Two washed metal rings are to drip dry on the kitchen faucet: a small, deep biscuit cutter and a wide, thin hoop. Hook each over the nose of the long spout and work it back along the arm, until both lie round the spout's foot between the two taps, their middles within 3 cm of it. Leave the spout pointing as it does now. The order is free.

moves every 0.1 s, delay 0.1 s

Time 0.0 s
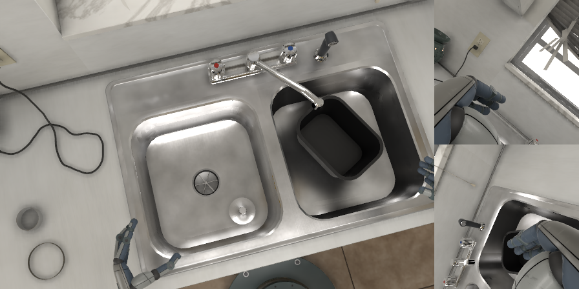C577 R609722283410519539541564564093t515490622i521603619m504605623r487605619l472601598e687760211 L465722247560518578579507439093t515510622i521397619m504395623r487394619l472398598e459774129

hold
Lm500501500
Li498500500m500515501r500508502l500502501
Li496500500m500539494r500536501l501519507
Li495500500m501558477r501558485l504543503
Lm502553465r503562465l509561482
Lm502532470r504541461l509550468
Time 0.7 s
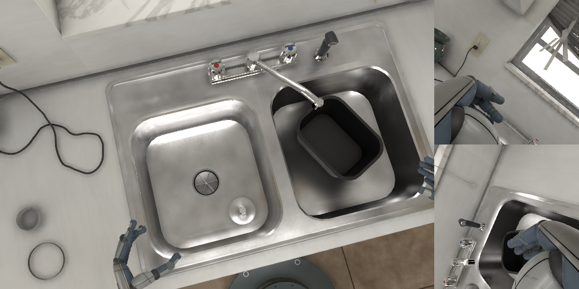C577 R609722283410519539541564564093t515490622i521603619m504605623r487605619l472601598e687760211 L465722247560518578579507438081t515510622i518397619m504431618r487427621l473416605e459774129

Li499500500r503518470l507528469
Lm501503493r501505486
Lm500501497
L495501499499498500500r500501497l501501498
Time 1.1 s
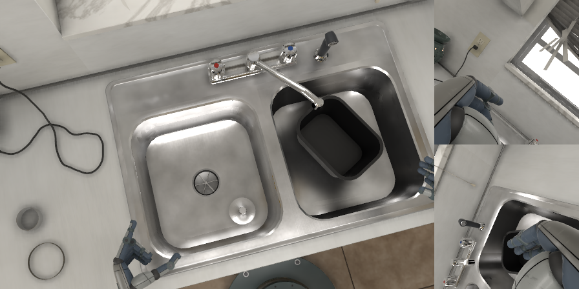C577 R609722283410518539541564564093t515490622i521603619m504605623r487605619l472601598e687760211 L465722247560518578579507439065t515510622i516397619m506463589r491468581l481467573e459774129

L486503498497496500500
L475506498495493501500l501500499
L466509497494489502500
L458511496492486502500
